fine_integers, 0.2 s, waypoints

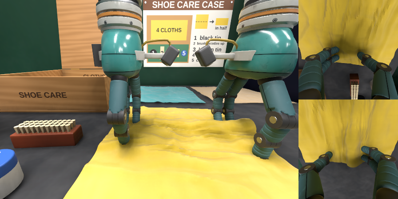R 365 -151 17, 1 1 -100, 100 -3 1, 71, tips 0 -49 146, 12 39 147, -12 39 146. L 375 39 17, 2 -1 -100, -100 2 -2, 44, tips 0 31 145, 12 -30 147, -12 -30 147. Base. Head 0 17. Camera 182 0 125, 96 0 -29, 0 -100 0
36505,-15062,1680,22504,21866,187,7072,0,-4881,14592,1151,3940,14662,-1151,3862,14635,37542,3890,1750,-21985,22328,-239,4416,0,3125,14544,1151,-2977,14670,-1152,-3025,14662,0,0,0,0,2992

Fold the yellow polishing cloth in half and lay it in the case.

36384,-15159,1268,22480,21835,203,6755,0,-4878,14491,1151,3440,14662,-1152,3862,14735,37547,3882,1699,-21976,22325,-244,4520,0,3272,14574,1152,-2972,14673,-1151,-2970,14686,-1,23,0,25,2971
